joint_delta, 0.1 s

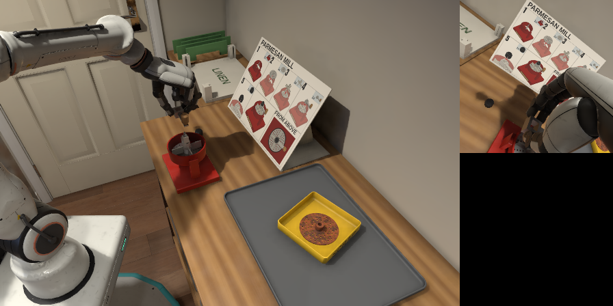R joints -64 -11 117 -43 55 40, 329 425 205, -2 3 -100, 90 43 -1, 23, tips 21 44 176, 34 89 178, 8 89 178, -14 61 79, -31 59 72. Torso joints 395. Camera 528 -448 786, -4 75 -66, 100 2 -4

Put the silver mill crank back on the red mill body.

R544461540512490455485t501514496i499492498m500493498r500500500l501500500
